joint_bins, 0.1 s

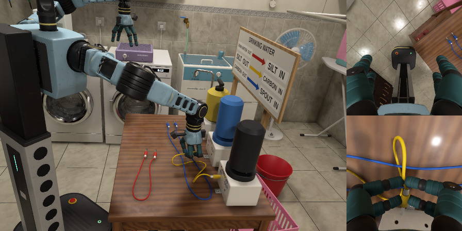R joints 77 111 -106 102 -91 61 119, 259 -573 27, 1 0 -100, 61 79 1, 0, tips 19 -7 108, 19 8 108, -19 12 107, -19 -11 107. L joints 123 10 -97 74 -58 98 -26, 455 -7 373, 0 0 -100, 0 -100 0, 112, tips 19 66 131, 19 -66 131, -19 -66 131, -19 66 131. Torso joints 719. Base. Camera -528 -985 652, 75 49 -45, 58 -81 8

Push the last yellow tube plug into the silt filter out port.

128 128 128 128 128 128 128 0 128 128 128 128 128 128 128 128 128 128 128 128 128 128 128 128 128 128 128 255 128 128 128 128 128 128 128 128 128 128 128 128 128 128 128 128
